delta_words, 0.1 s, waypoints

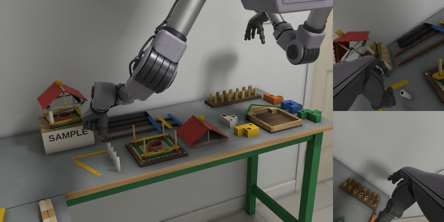R 393 311 1614, 0 100 0, -39 0 92, 96, tips 15 -12 123, 26 105 124, 5 106 125, -16 106 122, -40 102 103. L -269 550 1160, -1 100 0, 56 0 -83, 14, tips 16 -26 109, 23 -67 110, 5 -44 74, -11 -40 66, -27 -37 60. Base. Camera 628, -2 37 93, 100 5 0

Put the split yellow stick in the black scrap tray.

R right 0 L right 52 up 14 near 10 tipaway 0 open 1t500500500i500500500m500500500r500500499l500500500 B501499500
